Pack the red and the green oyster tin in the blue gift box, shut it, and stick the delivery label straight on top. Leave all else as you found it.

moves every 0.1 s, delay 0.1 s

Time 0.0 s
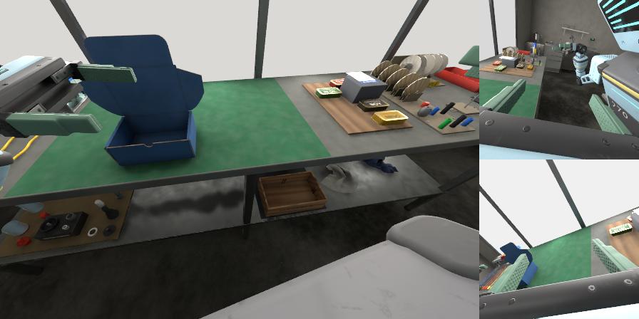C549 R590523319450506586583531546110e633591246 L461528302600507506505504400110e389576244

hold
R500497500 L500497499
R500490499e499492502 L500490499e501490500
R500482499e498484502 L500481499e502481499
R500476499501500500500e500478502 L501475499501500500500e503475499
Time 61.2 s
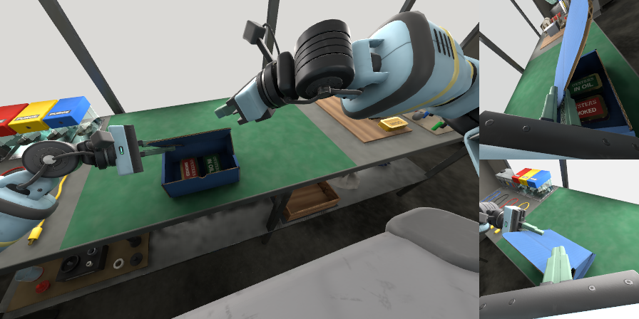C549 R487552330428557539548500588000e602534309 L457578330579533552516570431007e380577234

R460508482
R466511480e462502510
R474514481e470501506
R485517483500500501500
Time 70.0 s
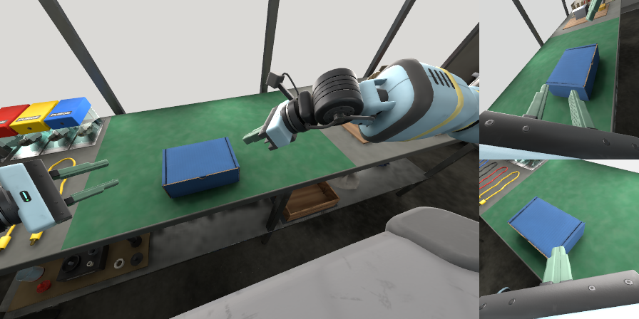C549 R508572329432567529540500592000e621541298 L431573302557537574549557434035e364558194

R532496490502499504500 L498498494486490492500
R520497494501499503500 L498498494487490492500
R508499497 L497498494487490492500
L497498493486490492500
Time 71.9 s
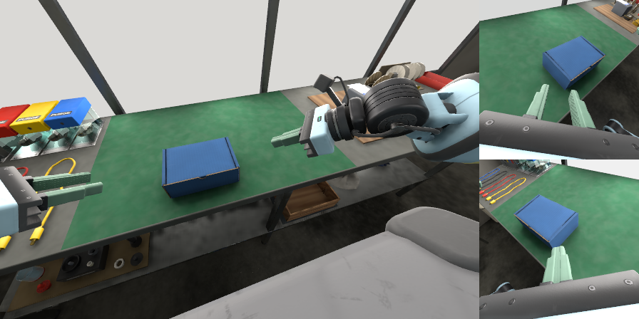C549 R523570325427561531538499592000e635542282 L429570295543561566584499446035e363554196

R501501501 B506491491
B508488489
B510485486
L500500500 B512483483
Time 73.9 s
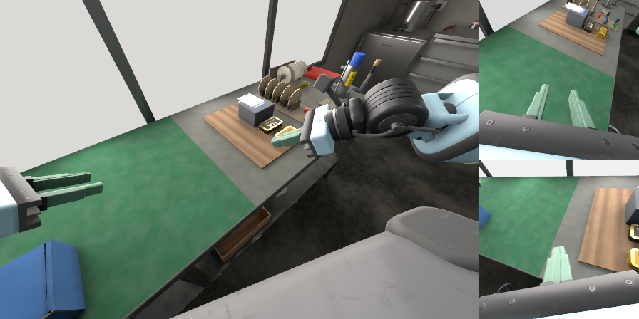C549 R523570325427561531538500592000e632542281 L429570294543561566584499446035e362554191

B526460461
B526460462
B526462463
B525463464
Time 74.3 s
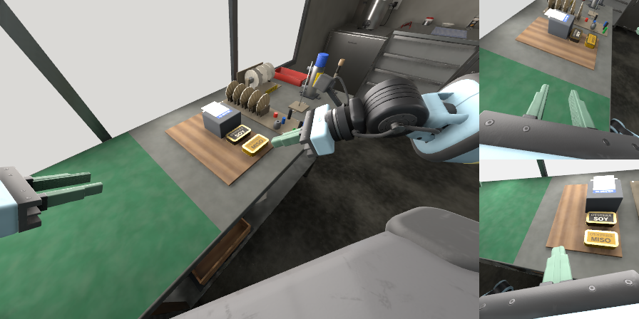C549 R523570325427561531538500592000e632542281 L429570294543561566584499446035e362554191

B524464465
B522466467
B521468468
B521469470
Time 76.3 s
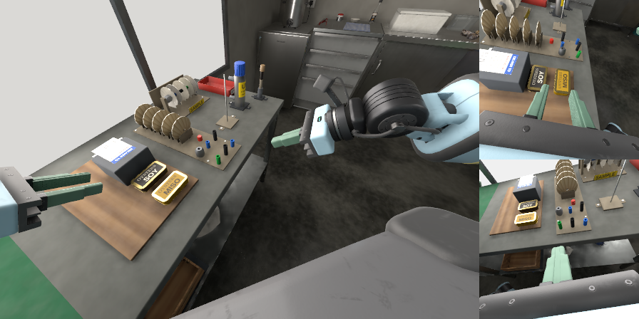C549 R523570325427561531538500592000e635542282 L429570295543561566584499446035e363554196

L490500505499498494500
L482501508498497489500
L477502511497497486500
L473501513496496484500
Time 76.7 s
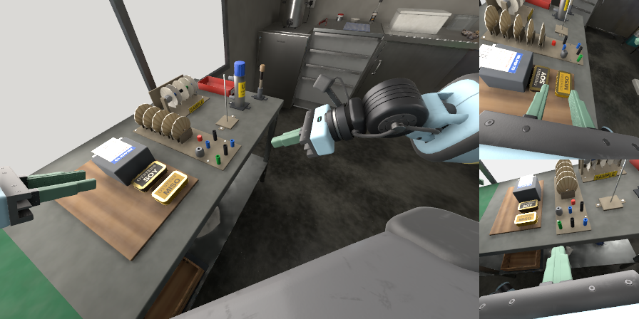C549 R523570325427561531538500592000e635542282 L423571297548558566585488449035e363554193

L473500513496496483500
L473500513496495483500
L472501513496495484500
L472501513496495483500
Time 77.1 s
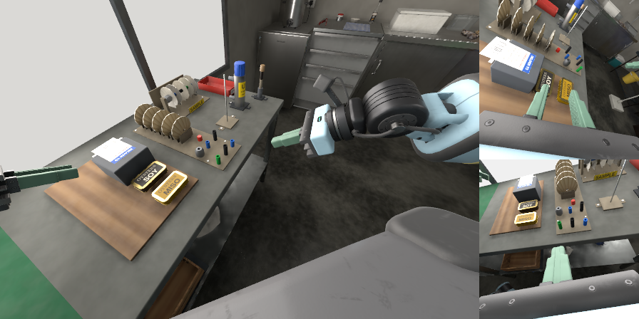C549 R523570325427561531538499592000e635542282 L412571303557549567582464456035e364554191

L472501513497496483500
L472500513497496484500
L472500513496495484500
L472500514496495483500
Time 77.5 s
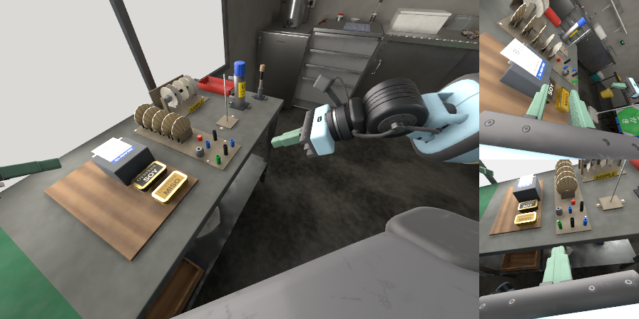C549 R523570325427561531538499592000e635542282 L399571309563537568573442464035e364559194

L472501514496495483500
L471501514496495483500
L471500513496495483500
L473501514496496484500
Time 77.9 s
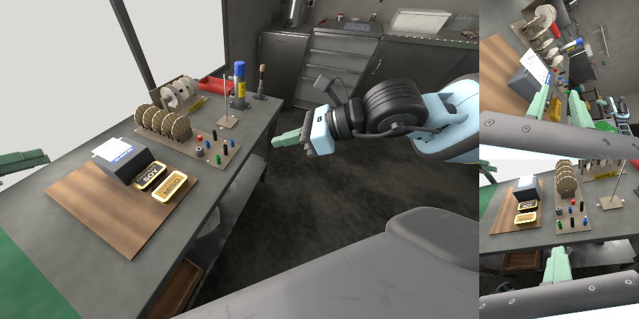C549 R523570325427561531538499592000e635542282 L387571314566525571558423473035e365564199

L476504515497496485500
L484511518497496488500
L492517521497497490500
L498522523498498492500
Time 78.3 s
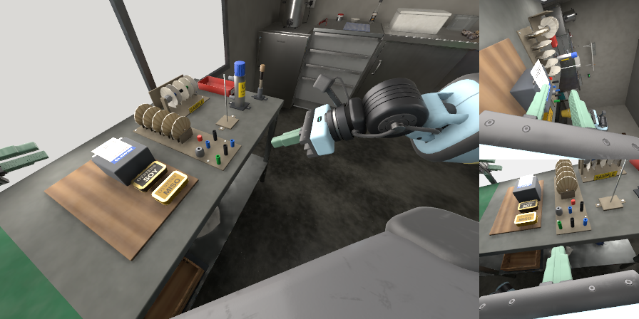C549 R523570325427561531538499592000e635542282 L378575321566515574542411480035e368570207

L502523522499498493500
L503519517499498495500
L502513512
L501506506500499499500
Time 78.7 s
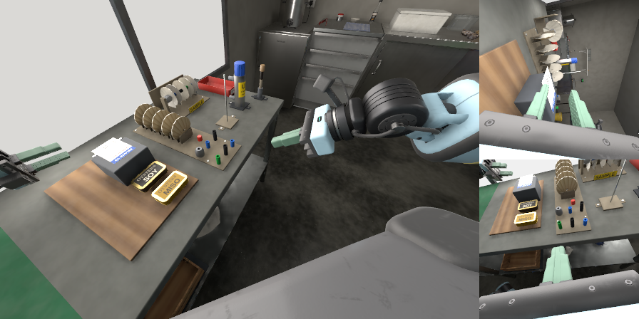C549 R523570325427561531538500592000e635542282 L378583330565510575534407483035e372576217

hold
hold
hold
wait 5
L502505502
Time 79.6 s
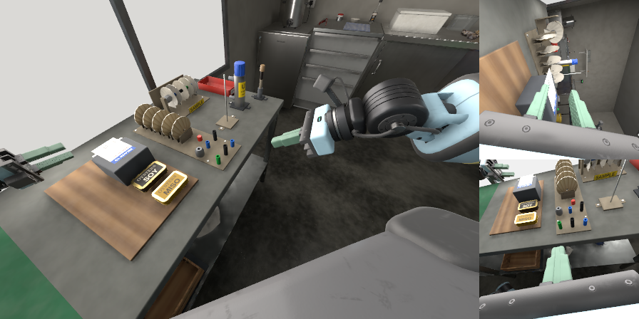C549 R523570325427561531538500592000e635542282 L379584331565509575533407483035e373577218

L504510504
L507516508
L508518511500499500500
L512514514
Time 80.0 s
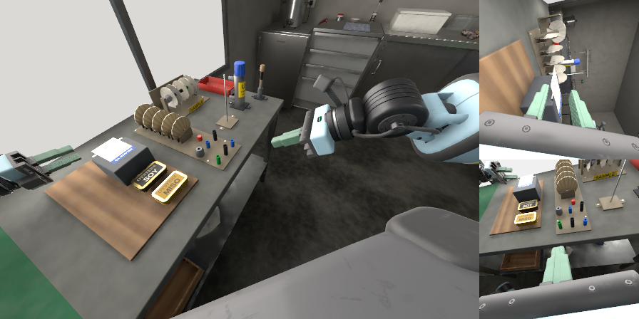C549 R523570325427561531538499592000e635542282 L381589333565509575533407483035e374579220

L514507516
L514502517
L512501516
L509499512
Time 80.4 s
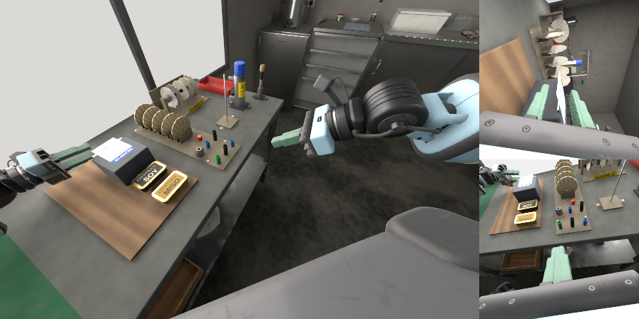C549 R523570325427561531538499592000e635542282 L386592340565509576533407483035e378581226

L506497507
L503498503
hold
hold
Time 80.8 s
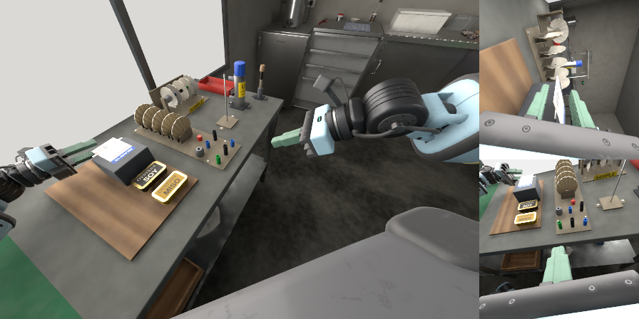C549 R523570325427561531538499592000e635542282 L389592343564509576533407483035e379581229

L500500500500500500464
hold
hold
hold
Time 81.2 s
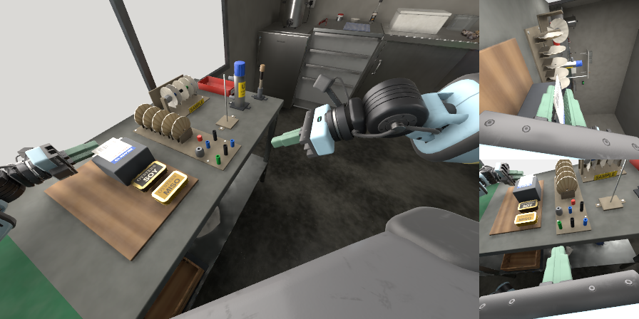C549 R523570325427561531538499592000e635542282 L389592343564509576533407483010e379581229

hold
hold
L499506500
hold
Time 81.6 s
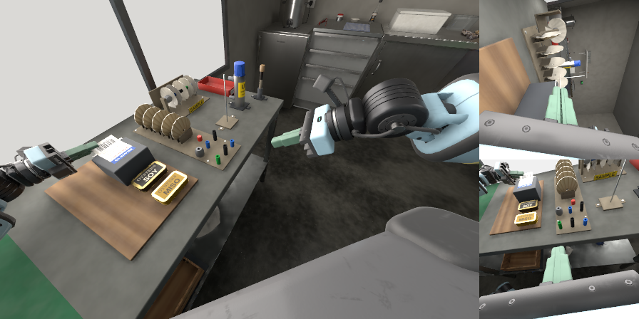C549 R523570325427561531538499592000e635543282 L389590343565508576532407483001e379581229

hold
L500503500
L501499499
L502493498
L505486497
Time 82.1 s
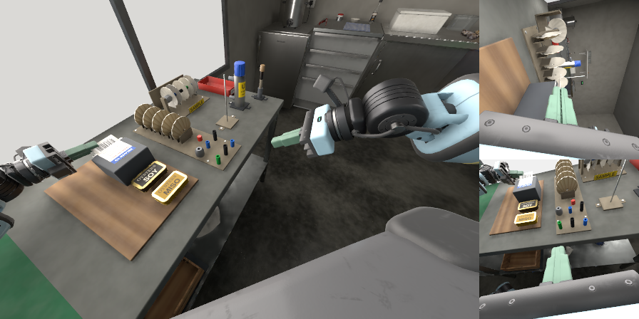C549 R523570325427561531538500592000e635542282 L389590342564509576533407483000e379581228

L508481496
L510479495
L510476494
L513473494
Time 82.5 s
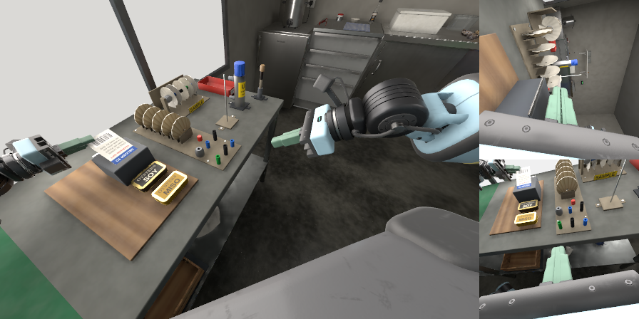C549 R523570325427561531538500592000e635542282 L393581341564510576533407483000e376578225

L517469494e489484490
L521467496500499501500e490483491
L527471503500497500500e494486498
L534477512500496500500
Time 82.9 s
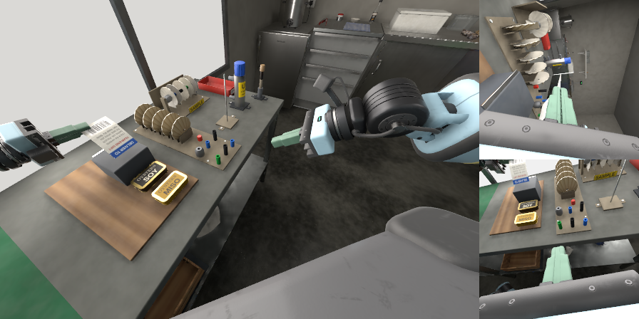C549 R523570325427561531538499592000e635543282 L401568339563510577534407484000e372572221

L538484519500495500500
L541488523500494500500
L541495525500493500500
L539500524500493500500
